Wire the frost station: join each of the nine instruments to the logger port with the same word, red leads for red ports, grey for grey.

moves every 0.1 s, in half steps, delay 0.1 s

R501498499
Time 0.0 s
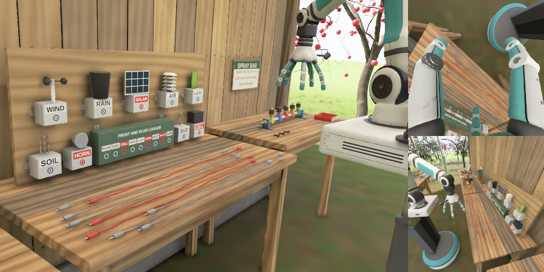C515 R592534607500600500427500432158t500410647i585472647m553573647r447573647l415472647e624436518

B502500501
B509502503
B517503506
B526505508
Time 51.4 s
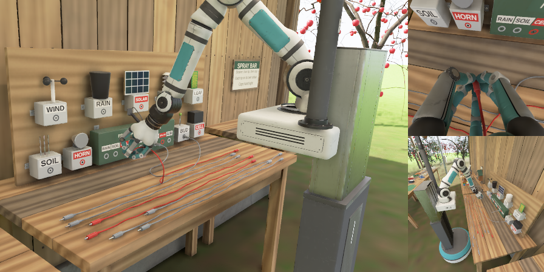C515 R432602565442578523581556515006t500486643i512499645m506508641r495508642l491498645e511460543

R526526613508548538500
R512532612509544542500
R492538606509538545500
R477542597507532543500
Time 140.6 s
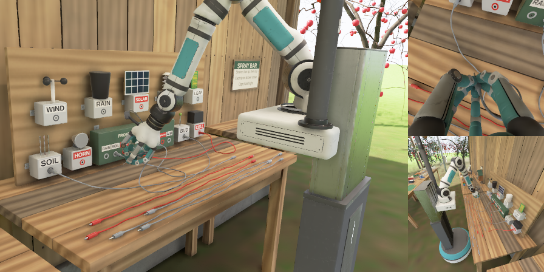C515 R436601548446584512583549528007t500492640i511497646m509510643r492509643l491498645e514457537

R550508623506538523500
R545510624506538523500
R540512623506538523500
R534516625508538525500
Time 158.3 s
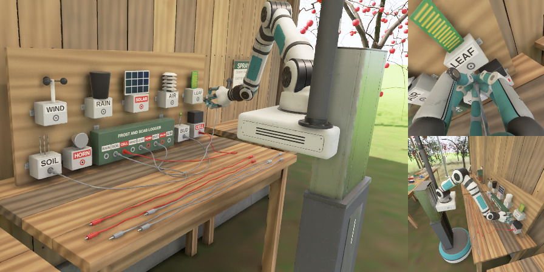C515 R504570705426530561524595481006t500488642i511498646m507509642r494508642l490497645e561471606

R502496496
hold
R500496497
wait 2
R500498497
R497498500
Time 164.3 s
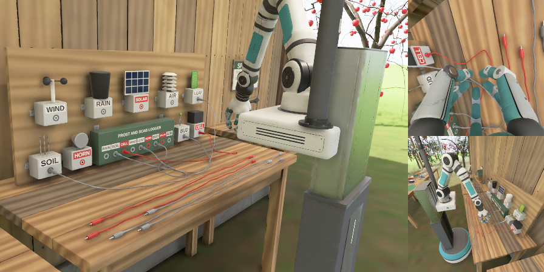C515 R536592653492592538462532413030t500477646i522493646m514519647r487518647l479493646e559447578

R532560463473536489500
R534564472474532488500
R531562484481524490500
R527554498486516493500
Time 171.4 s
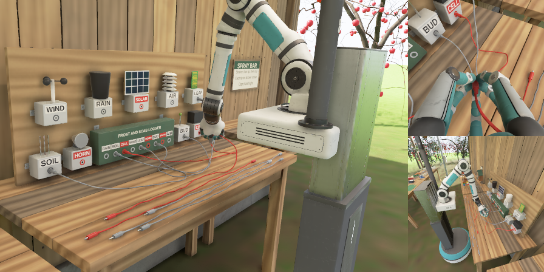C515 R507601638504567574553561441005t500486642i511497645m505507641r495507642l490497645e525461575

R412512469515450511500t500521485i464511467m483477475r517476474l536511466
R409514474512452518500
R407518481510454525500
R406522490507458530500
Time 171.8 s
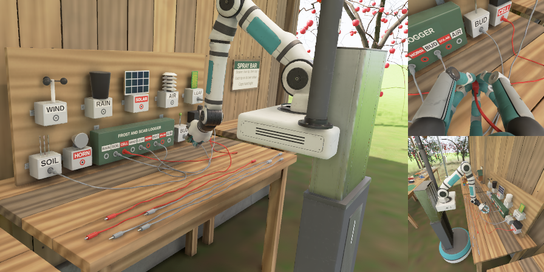C515 R486604631470557576565571472005t500486642i511498645m505507641r495507642l490498645e517467575

R408526501504460533500
R408530514502464534500
R411534524501470533500
R425534531502480524500
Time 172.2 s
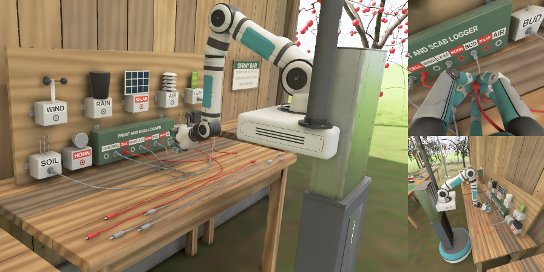C515 R464610630437543565552585493005t500486642i511498645m505507641r495507642l490498645e511481583

R440530534504490517500
R459522532506496511500
R475514526505500506500
R488506517503500503500
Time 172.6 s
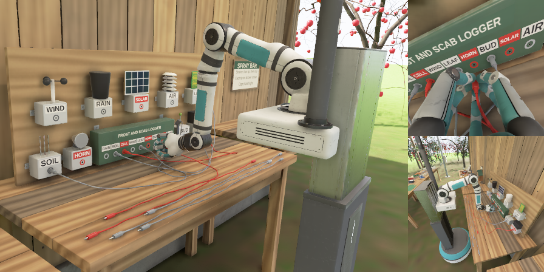C515 R449616635426532559540592501005t500486642i511498645m505507641r495507642l490498645e508495588

R496502508
hold
hold
hold
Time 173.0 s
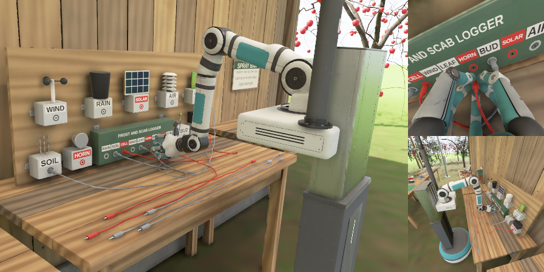C515 R447617637425531559539592502005t500486642i511498645m505507641r495507642l490498645e508498589

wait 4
R504498502
hold
hold
hold
R500498503501500502500
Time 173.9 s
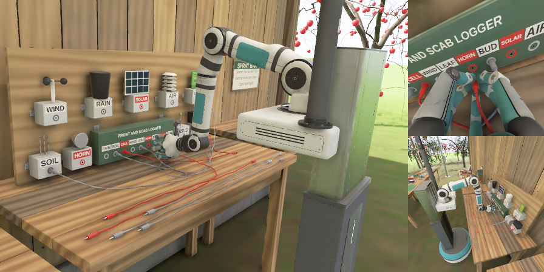C515 R447617638425531559539592502005t500486642i511498645m505507641r495507642l490498645e508498589

R497498505503500503500
R492498506501500504500
R492498506501500504500
R492500506504498505500
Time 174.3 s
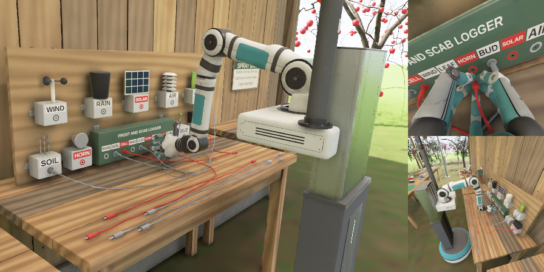C515 R446617639425528559537593502005t500486642i511498645m505507641r495507642l490498645e508499589

R494500508504498505500
R494498508
R492498506
R492498506
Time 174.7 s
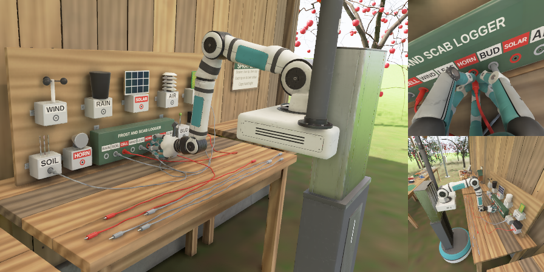C515 R444617640424526559535594504005t500486642i511498645m505507641r495507642l490498645e507502590

R492498506
R494498508
R494498508
R492498509
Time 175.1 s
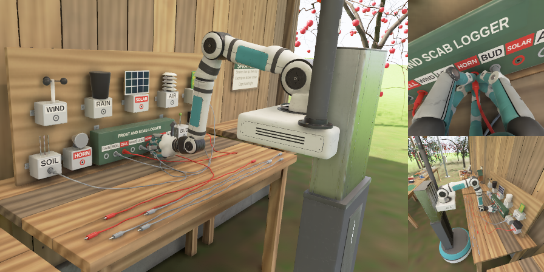C515 R442617641424525559535594505005t500486642i511498645m505507641r495507642l490498645e507502590

R489498512
R487498513
R486498514
R484498516
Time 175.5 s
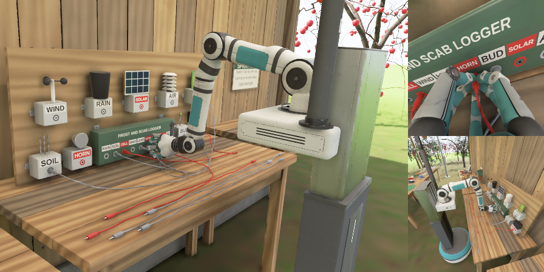C515 R441617642424525559535594505005t500486642i511498645m505507641r495507642l490498645e507503590

R484498516
R481496518
R478496521
R500500503500500500500
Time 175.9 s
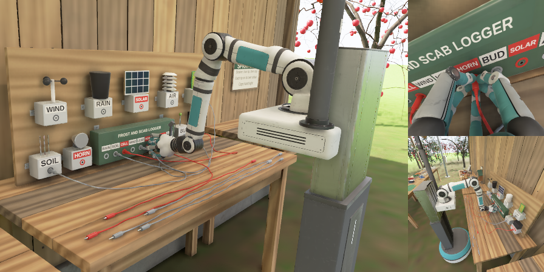C515 R440618642424526559535594504005t500486642i511499644m505508641r494507642l489498645e507503590

R501500504
R499500506
hold
hold
hold
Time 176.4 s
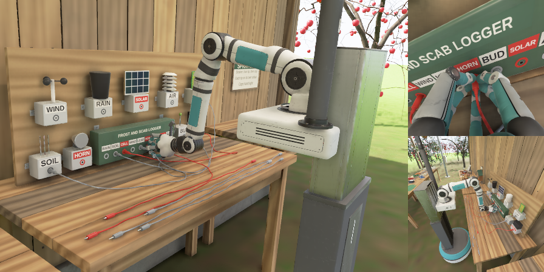C515 R440618642424526559535594505005t500486642i511499644m505508641r494507642l489498645e507503590

R499498506t500520486
R501496504t500516490i471508475m487481482r514481480l530508474
Rt500504498i489502492m497495496r504495495l511502491
R504498505t500493504i507496501m506508504r494508503l493496500
Rt500491504i511494502m509511505r492511504l489495501
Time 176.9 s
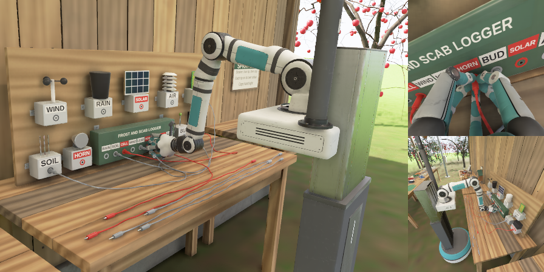C515 R441618642424526559535594505007t500485642i511498644m505509642r493508642l488498645e507503590

R507496499t500490505i512494503m510512506l489495502
R521492488t500489505i508497502m508510504l489496502
R538486471t500491504m505507503r499502501l490497502
R554476458494502492500t500498501i501500500
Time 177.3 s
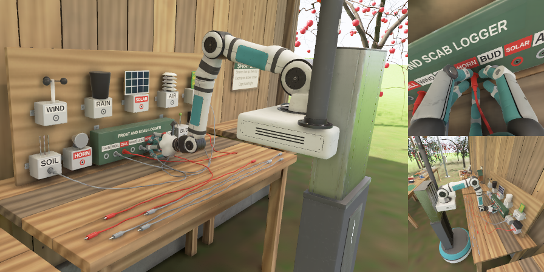C515 R444617641424526559535594504032t500475647i522493647m515520647r486518646l477492646e508501590

R561462452489502481500t500502499i499500500l501500501
R563442448488498473500t500503499m500499500l504501500
R561428439492496468500m497497499
R546434418495488463500m497496498
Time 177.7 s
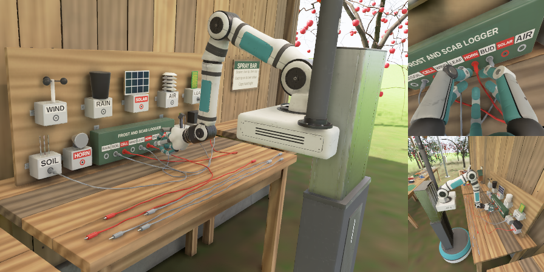C515 R456607630429541557549587498034t500476647i522493647m517522648r486518646l476492647e512485586

R524450394495478460500l501501500
R505468381496472457500t500501500
R494478377496468457500
R489486377495464460500
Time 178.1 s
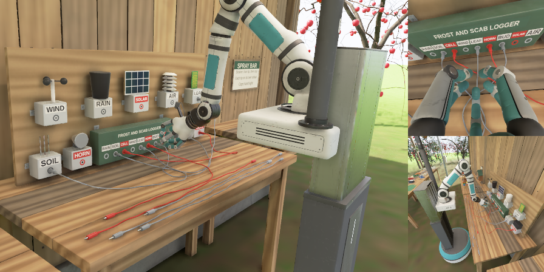C515 R460599606436563544572569506030t500477647i522493647m514519647r486518646l478493647e519462570

R486492377495460463500
R483496376496458464500
R480498376495458465500
R479500377493458467500
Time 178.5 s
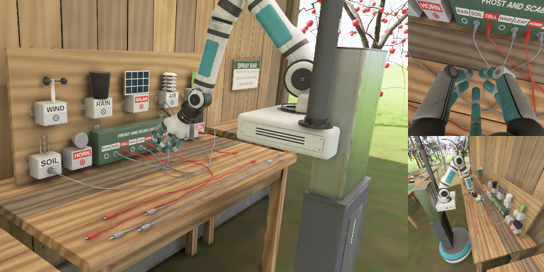C515 R457598579446581525584547528030t500477647i522493647m514519647r486518646l478493647e523452554

R479502377493456467500
R476506377493456467500
R473508377492456468500
R469512375490454469500
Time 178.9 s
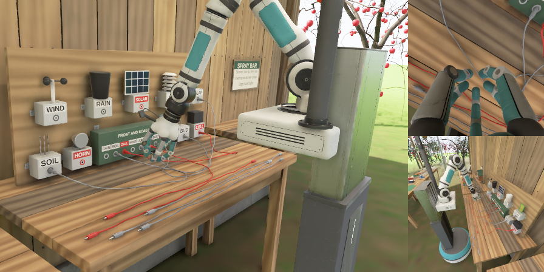C515 R452600552463593506580529553030t500477647i522493647m514519647r486518646l478493647e522451543

R466516375490454469500
R467524382488458473500
R468532389489464478500
R471536405491472486500
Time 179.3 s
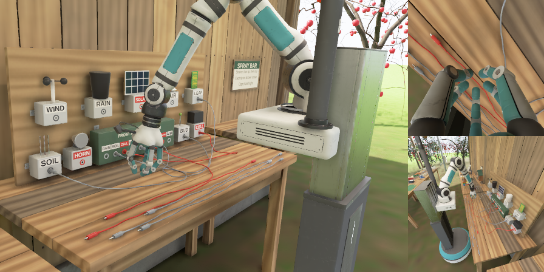C515 R446605526484598491565517574030t500477647i522493647m514519647r486518646l478493647e514457534

R473538424495478494500
R478532448497486497500
R485526466499492498500
R493514482
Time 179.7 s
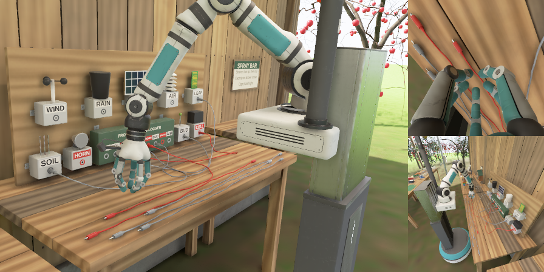C515 R440613512491599487555516582030t500477647i522493647m514519647r486518646l478493647e505467527

R499506493
hold
hold
hold
hold
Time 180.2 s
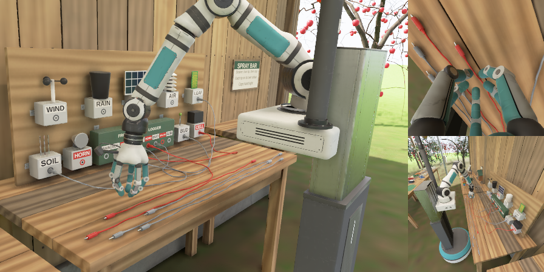C515 R439615510491599486554516583030t500477647i522493647m514519647r486518646l478493647e503469526

hold
R491510476498502501500
R477522454498506501500
R474526444500508500500
R475524448501506502500
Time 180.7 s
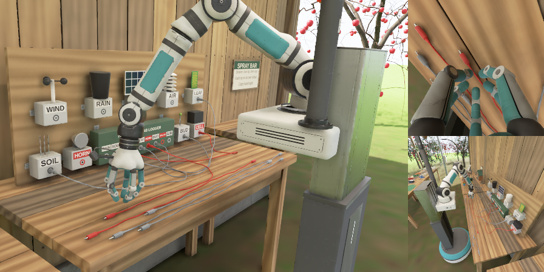C515 R435618503491599486556517581030t500477647i522493647m514519647r486518646l478493647e501472523

R482524463500504503500
R491524479498502501500
R496520493
R499516498
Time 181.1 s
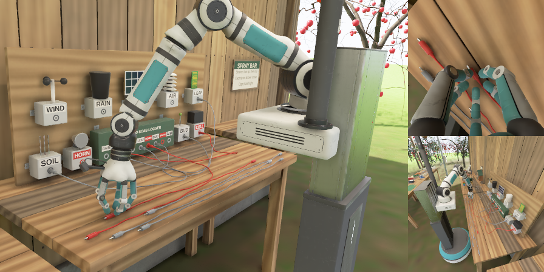C515 R431624496490599487558517579030t500477647i522493647m514519647r486518646l478493647e498479518

R503512500
R502506499
R503506497t500499500
R502506496
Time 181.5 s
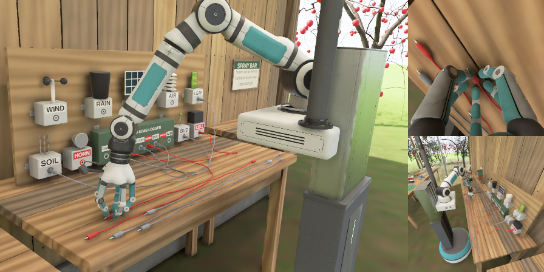C515 R431625496489598486558518579029t500479646i522493647m514519647r486518646l478493647e497481518

R501506494500500500500t500497501
R499504493498500501500t500498502i498501500m499499500r501499500l502501500
R498506491494500502500t500501502i495502500m497496500r503497500l506502500
R498506491491500505500
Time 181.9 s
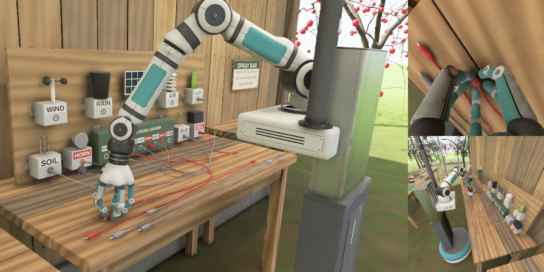C515 R430626494488598485558519579027t500480645i521493647m514519647r487518646l479493647e496482517

R499506493491500508500t500498500i495502499m497496500r503496500l506502499
R496504493491500508500i495502500m498497501r502497501l506502500
R496502493491500505500t500497500i495502500m501502501r498502501l505501500
R499500496492500506500i495501500r498503501l505501500
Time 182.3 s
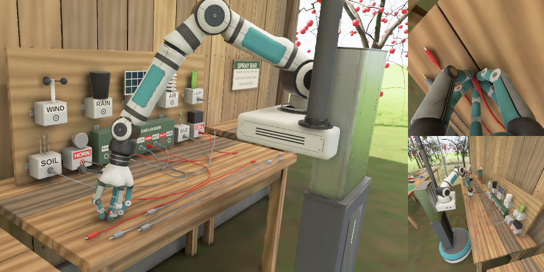C515 R428626493484596478557527577019t500478646i515495647m509513646r491513646l486496647e496482518

R502496496i495502500l506502500
R503492497497500503500t500505498i492502495m497495497r504495497l509503495
R502490499t500516491i477507483m487481486r513481486l524507482
R501488502t500525484i465511468m479470473r521471473l535510467
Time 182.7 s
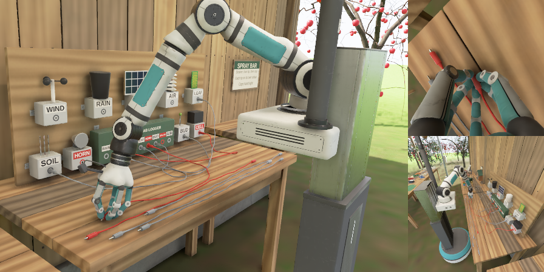C515 R428626492481595475556531577018t500481645i512497647m509513645r491513645l489497647e496482519

R503486500t500523484i462512464m479471470r521472471l538511463
R503484500t500519487i462512464m480474472r520475473l537512463
R503480500t500518487r519476474
R504476502l536512465
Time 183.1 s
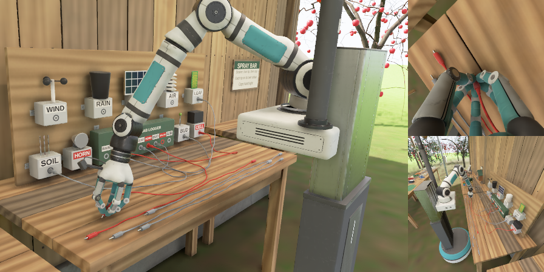C515 R428623492481595475556531576007t500487642i512497646m507508643r493508642l490497646e497480519

R505468503i462511463
R505464503
R504476502
hold
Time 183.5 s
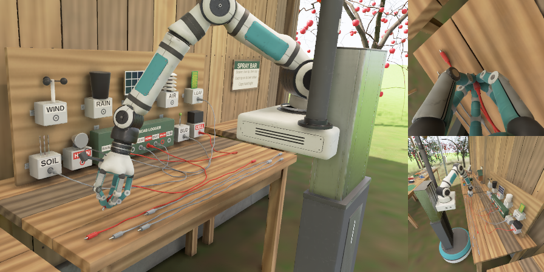C515 R428616492481595475556531576007t500487642i511497646m507508643r493508642l490497646e500475520

R503498500
hold
R503494503
R499474514500504503500
R493452526499512508500
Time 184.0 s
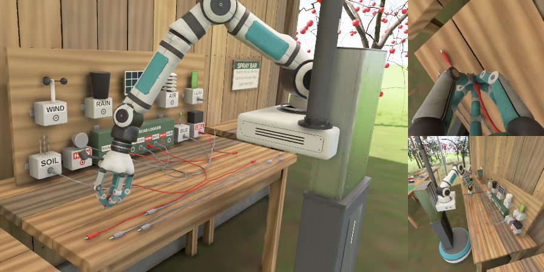C515 R428616492481595475556531577007t500487642i511497646m507508643r493508642l490497646e500475520

R489442546500526513500
R489446561501540517500
R488458570503548519500
R487474576501552520500t500517488i462511462m480475473r520476475l537511464
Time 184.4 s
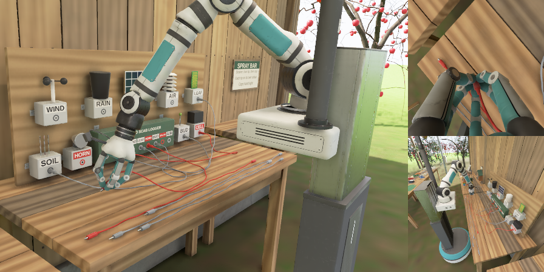C515 R425605502468593480567537565007t500487642i511497646m507508643r493508642l490497646e506466524

R487486578502554522500
R488494585502554522500
R487502591502556524500
R484510594502558527500
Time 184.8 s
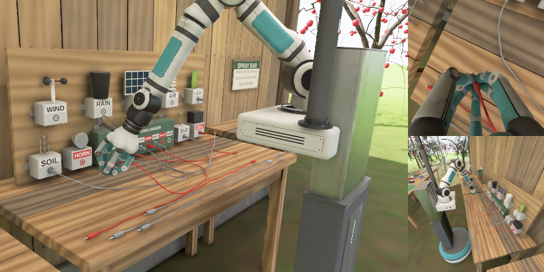C515 R421601519450587498581547535007t500487642i511497646m507509643r493508642l490497646e509462527

R477516592501556530500
R470520590501554533500
R464524585501552536500
R458528581501550538500
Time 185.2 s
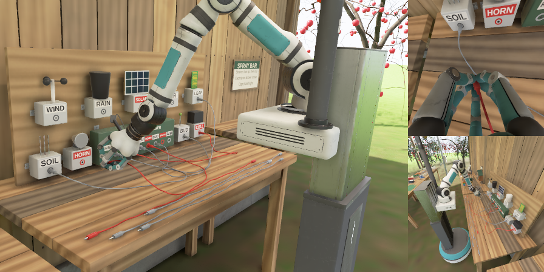C515 R415604540437574522576565501007t500487642i511497646m507509643r493508642l490497646e504468530

R452532576500546541500
R447534570502542543500
R446534563502532537500
R448534553502522527500
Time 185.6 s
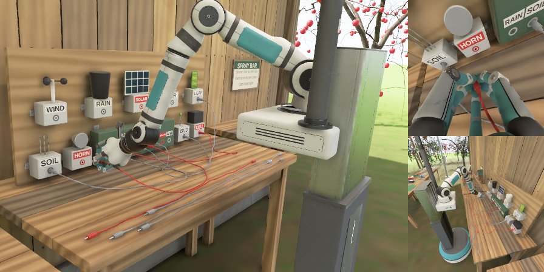C515 R404610558429554546550584479007t500487642i511497646m507509643r493508642l490497646e493485531

R458528540501514517500
R469520526500506510500t500516489m479475473r520477475l537512463
R483510514499502506500
hold
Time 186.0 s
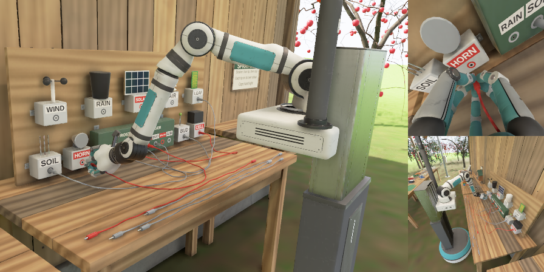C515 R395616568428543555535590474007t500487642i511497646m507509643r493508642l490497646e488499534

R500498500
hold
Ri461510461
hold
hold
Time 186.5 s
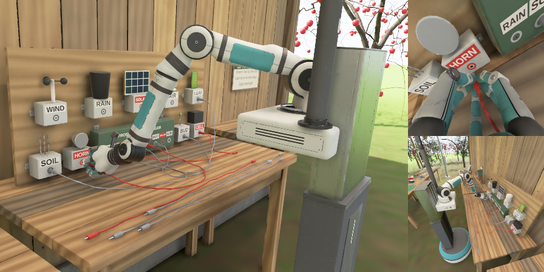C515 R394617568428543555534590474007t500487642i511497646m507509643r494508642l490497646e488500534

R500498503501500502500
R497498505
R495500507501502502500
R494498508503502503500
R495498507
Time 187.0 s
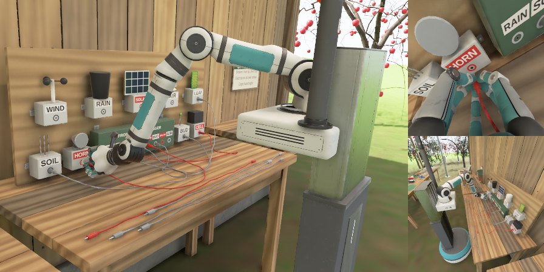C515 R392617569428542556533591474007t500487642i511497646m507509643r494508642l490497646e487502534

R494498508503500503500
R492498506
R494498505
R495498507
